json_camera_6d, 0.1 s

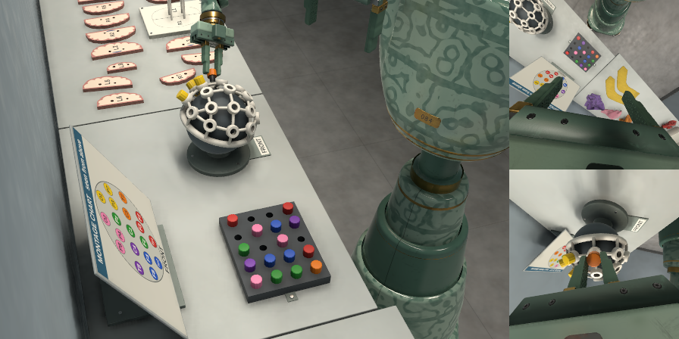R -113 -263 1705, 0 98 -18, 84 10 54, 24. L 138 -226 1039, -2 73 69, 74 47 -48, 110. Base. Camera 1959, 2 -73 -69
{"right": {"position": [-0.113, -0.263, 1.705], "rotation": [-0.547, 0.149, 0.824, 0.837, 0.102, 0.538], "gripper": 0.024}, "left": {"position": [0.138, -0.226, 1.039], "rotation": [0.672, -0.499, 0.548, 0.741, 0.472, -0.478], "gripper": 0.110}, "base": [0.000, 0.000, 0.000]}

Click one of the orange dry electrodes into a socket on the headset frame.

{"right": {"position": [-0.111, -0.250, 1.699], "rotation": [-0.547, 0.150, 0.824, 0.837, 0.102, 0.537], "gripper": 0.012}, "left": {"position": [0.138, -0.226, 1.039], "rotation": [0.671, -0.499, 0.548, 0.741, 0.473, -0.477], "gripper": 0.110}, "base": [0.000, 0.000, 0.000]}
